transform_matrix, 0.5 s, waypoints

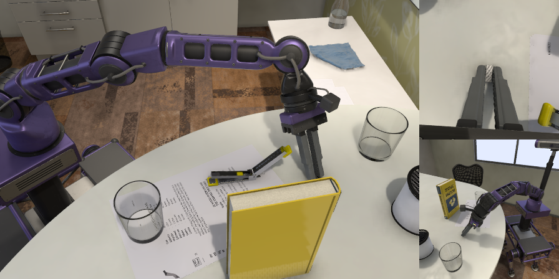R 371 -682 16, -16 -53 -83, -96 27 1, 10. Camera -92 -895 605, 45 53 -72, 74 -67 -3
matrix: -0.222 -0.962 -0.158 0.371 -0.804 0.272 -0.528 -0.682 0.551 0.010 -0.834 0.016; gripper: 0.010

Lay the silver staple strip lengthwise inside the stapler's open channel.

matrix: -0.233 -0.958 -0.168 0.371 -0.802 0.287 -0.524 -0.682 0.550 0.012 -0.835 0.017; gripper: 0.008
